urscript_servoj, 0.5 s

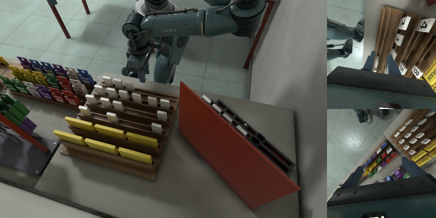R joints 114 9 -89 85 -67 97 -103, 416 26 375, 0 0 -100, 0 100 0, 110. L joints 44 85 -62 138 75 -81 -5, 277 313 124, -2 0 -100, 85 53 -1, 34. Torso joints 444. Base. Camera 548 776 695, -33 -44 -84, -76 65 -4
servoj([1.9925, 0.1639, -1.5506, 1.4817, -1.1633, 1.6915, -1.7941]) # right
rq_move(0) # right
servoj([0.7629, 1.4857, -1.0790, 2.4037, 1.3066, -1.4179, -0.0937]) # left
rq_move(176) # left
set_torso([0.444])
set_base([0.000, 0.000, 0.0000])

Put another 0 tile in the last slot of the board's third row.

servoj([1.9921, 0.1637, -1.5507, 1.4826, -1.1631, 1.6909, -1.7931]) # right
servoj([0.8076, 1.1234, -1.1950, 2.2687, 1.1369, -1.5272, 0.0847]) # left
set_base([0.000, 0.000, -0.0001])
